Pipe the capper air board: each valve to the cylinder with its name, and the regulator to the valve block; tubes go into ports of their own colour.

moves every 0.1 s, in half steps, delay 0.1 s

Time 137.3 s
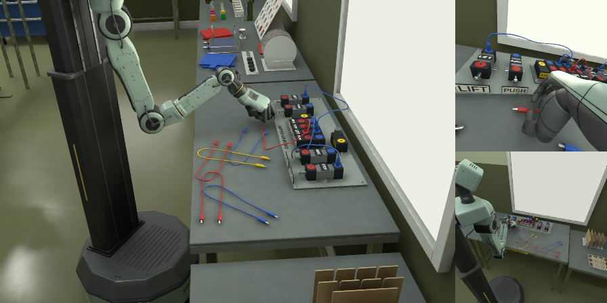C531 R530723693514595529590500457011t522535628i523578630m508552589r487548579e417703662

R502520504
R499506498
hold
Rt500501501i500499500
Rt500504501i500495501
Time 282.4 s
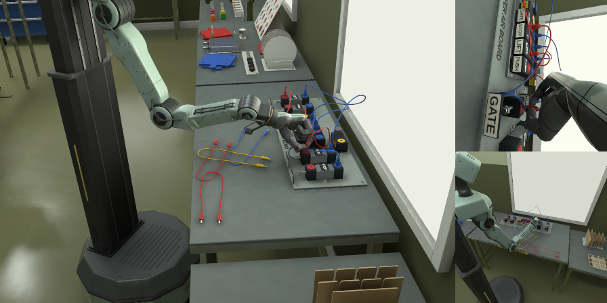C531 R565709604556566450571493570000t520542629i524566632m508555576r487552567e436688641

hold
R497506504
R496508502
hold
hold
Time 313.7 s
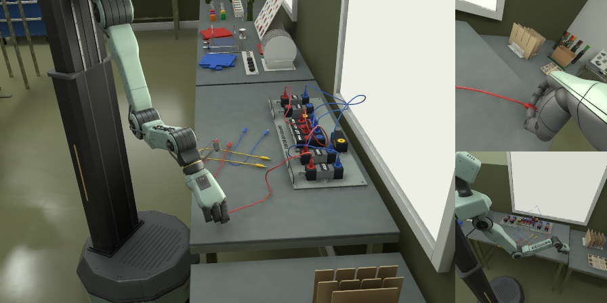C531 R487719521514599507542500409000t522542628i525567630m508553576r487550568e421685615

R509444509500476500500t501512495
R510448511500456500500
R510460511500444500500
R514474513502440499500i501489494
R514496515503438501500
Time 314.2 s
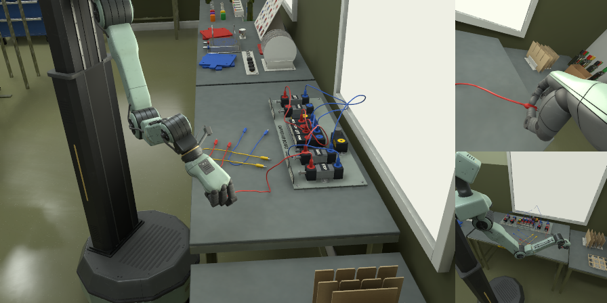C531 R490705524510599511574500433000t521543628i525567630m508553576r487551568e423680607

R514514515502438499500
R510524511502440499500
R508528507502440499500
R508530507502438499500
R506532508500440500500
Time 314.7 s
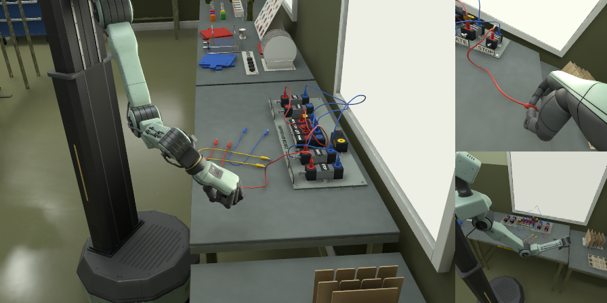C531 R492711527503599515598500480000t521543628i525567630m508553576r487551568e425674598

R505532506500446500500
R505532506502450499500
R505536504500462500500
R504544503499480498500
R502542504
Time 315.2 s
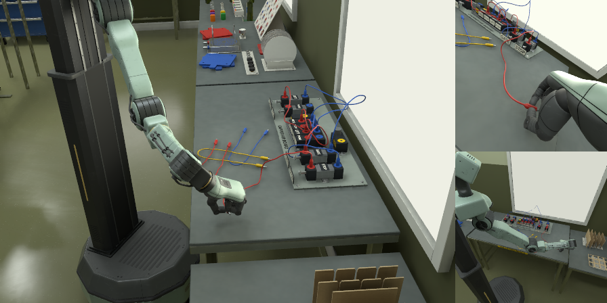C531 R493721529496599515597500524000t521543628i525567630m508553576r487551568e431661586

R501530502
R500520500
R500510500
R500504500t501505498i501495498
Rt500500501i500499500
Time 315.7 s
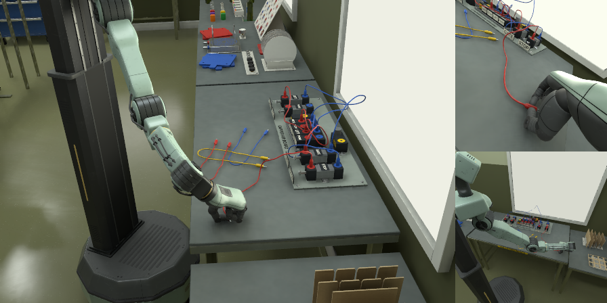C531 R493727529497599515597500525000t521542628i525567630m508553576r487551568e431659585

Rt500499500i500501500
hold
Rt500499499i500501499
Ri500501500
Rt500495500i499505500m500500501r500500501
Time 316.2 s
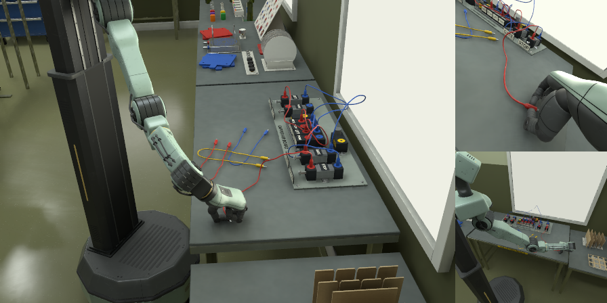C531 R493727529497599515597500525001t521540628i525568630m508553576r487551568e431659585

Rt501490502i499511500m500499506r500498505
Ri498513499m500498509r500497508
Rt501493501i499508500m500499509r500498508
Rt501496500i500501500m499500507r500499506
Ri500497501r500500504
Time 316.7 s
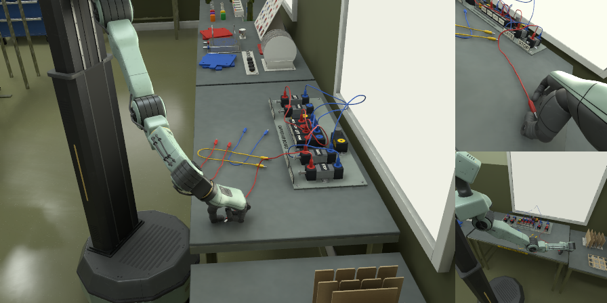C531 R493727529497599515597500525016t522531629i523582630m508552586r487548576e431659585

hold
Rm500501501
Rt500502500
Rt500502499i501497499
Rt500506498i501494497m500500497r500500497
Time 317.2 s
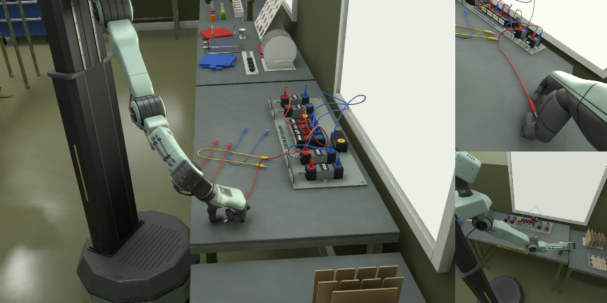C531 R493727529497599515597500525016t523531629i523579631m508553589r487548579e431659585

Rt500506498i501494497m500500496r500500496
R500498500t500506499m500500496
R500494500t500500501i500502501m500500496r500500497
R500486500i499503502m500500496r500500497
R500478500m500500496r500501497
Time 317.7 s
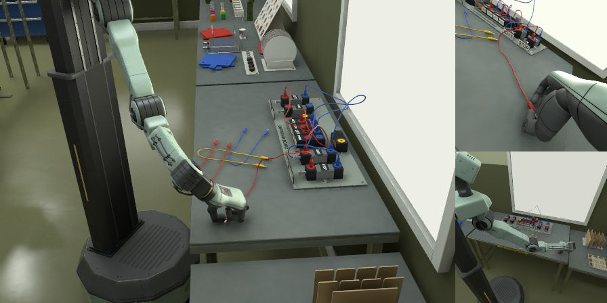C531 R493726529497599515597500525008t523537627i524574629m508553583r487548575e431660585

R504468487t499498501i499503501m500500507r500500506
R511458461m500500507
R511464456m500500507
R506482477
hold
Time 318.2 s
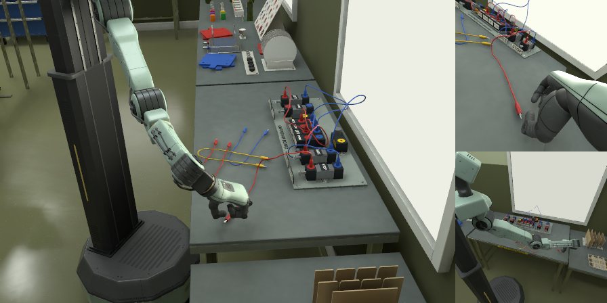C531 R495718522497599515597500525012t522534629i523578630m508552589r487548580e434650578

hold
R499500507494500496500t500499500i500501500
R498500514490502494500
R497502521496512500500
R499500521505524511500
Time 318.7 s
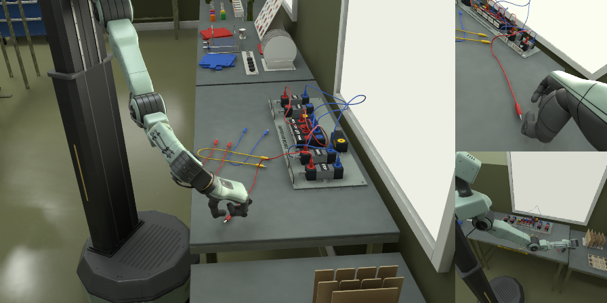C531 R495718524499599511597498523013t522534629i523579630m508552590r487548580e432656583

R501502515516536523500
R501502506524544533500
R500502500525550536500
R498500501524554537500
R497500504518556536500
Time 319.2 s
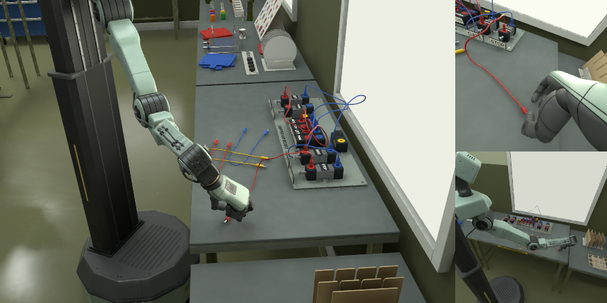C531 R494718527481593533596524486013t522533629i523579630m508552590r487548580e434658585

R499500503514558536500
R499500503511558535500
R498500501508560534500
R496500502505562531500
R497498504502562530500
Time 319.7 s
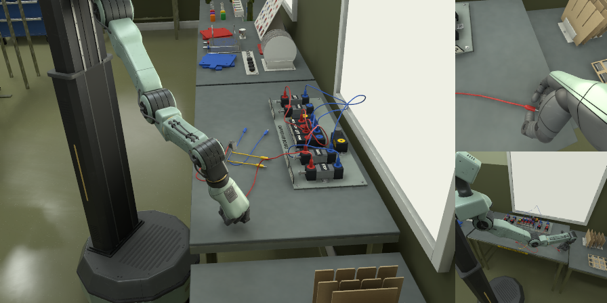C531 R493718529478580556562556444013t522533629i523579630m508552590r487548580e440654585

R498500505497562529500
R498500505494562528500
R498498505491562527500
R498498505488562524500
R498500505485564523500
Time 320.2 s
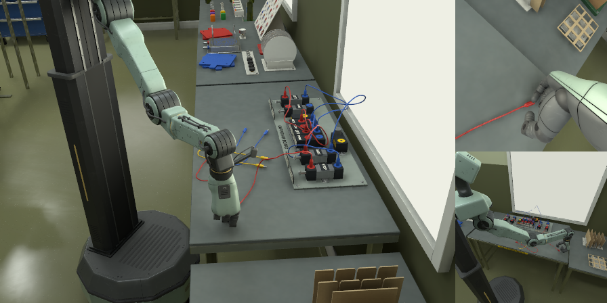C531 R493717530494579561503561421013t522533629i523579630m508552590r487548580e443657590

R499498507483564520500
R499498507480562519500
R501500506478562518500
R501500506474560515500
R502500508471560513500
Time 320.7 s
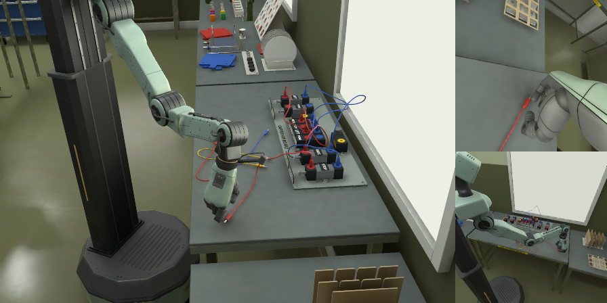C531 R494717531512590542445542427013t522533629i523579630m508552590r487548580e446662597

R502498508468560512500
R502500508465560511500
R501500506463558507500
R502502508462556506500
R502502508460554505500
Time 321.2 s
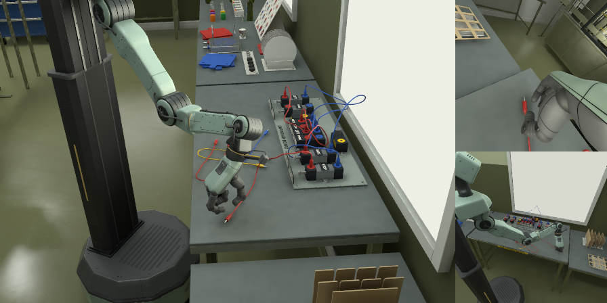C531 R494718531517599502409516461013t522533629i523579630m508552590r487548580e449667605

R503502505456554502500
R503502505455552500500
R505504509458548501500
R503502514473536505500
R501500520491520509500
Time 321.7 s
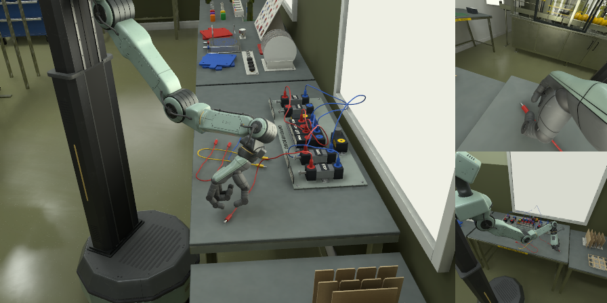C531 R494718532505591458400507503013t522533629i523579630m508552590r487548580e454667612

R500500518503508510500
R498498514509502509500
hold
hold
hold
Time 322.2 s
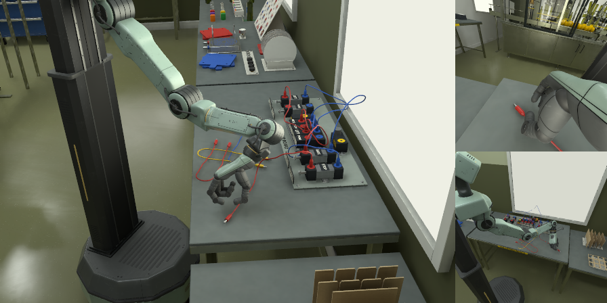C531 R494718535496591459400500509013t522533629i523579630m508552590r487548580e459663611

hold
R500514487500504500500
R499526476500508500500
R499530471500508500500
R498522479500506500500
R500508491
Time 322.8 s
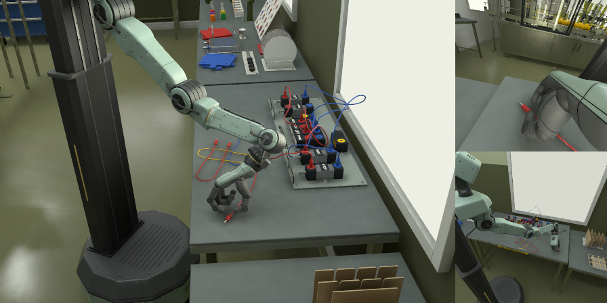C531 R493724530493591460401499515013t522533629i523579630m508552590r487548580e463654605

hold
hold
R500502500
R499516498
R499526494
